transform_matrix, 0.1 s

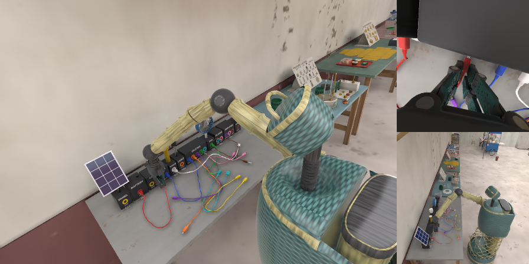R 812 152 52, 0 0 -100, 0 -100 0, 12. Base. Camera -154 532 976, 68 -51 -52, -66 -74 -14
matrix: 1.000 -0.003 -0.002 0.812 -0.003 -1.000 -0.004 0.152 -0.002 0.004 -1.000 0.052; gripper: 0.012
base: 0.000 0.000 0.000

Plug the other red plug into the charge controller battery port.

matrix: 1.000 -0.004 -0.001 0.817 -0.004 -1.000 -0.004 0.152 -0.001 0.004 -1.000 0.053; gripper: 0.000
base: 0.000 0.000 0.001
